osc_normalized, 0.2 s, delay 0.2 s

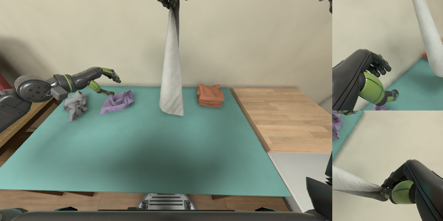R 533 -10 1344, 77 -26 -58, 31 95 -1, 0, tips 17 43 125, 20 54 126, 4 46 125, -12 47 122, -27 49 109. L 492 224 1088, 36 -48 -80, -73 38 -57, 43, tips 15 -17 125, 21 -76 126, 4 -76 125, -12 -77 122, -28 -78 109. Base. Head 0 48. Camera 101 2 1370, 67 0 -74, 0 -100 0

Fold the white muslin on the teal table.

[-0.011, -0.001, 0.005, 0.000, 0.000, 0.000, 1.00, 0.000, 0.000, 0.000, 0.000, 0.000, 0.000, 0.000, 0.000, 0.000, 0.000, 0.000, 0.000, 0.000, 0.000, 0.000, -0.008, -0.001, 0.005, 0.000, 0.000, 0.000, 0.10, 0.000, 0.000, 0.000, 0.000, 0.000, 0.000, 0.000, 0.000, 0.000, 0.000, 0.000, 0.000, 0.000, 0.000, 0.000, -0.212, 0.000, 0.000, 0.000, 0.000]
